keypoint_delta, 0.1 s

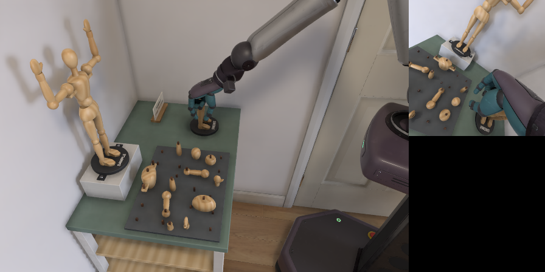R -18 539 690, -4 100 -1, -98 -4 18, 8, tips 16 30 124, 16 62 126, 6 44 74, -10 40 66, -22 39 59. Camera 745, -1 67 74, 100 1 0

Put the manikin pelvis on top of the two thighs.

R500520438497499502506500501t500500500i500500500m500500500r500500500l500500500
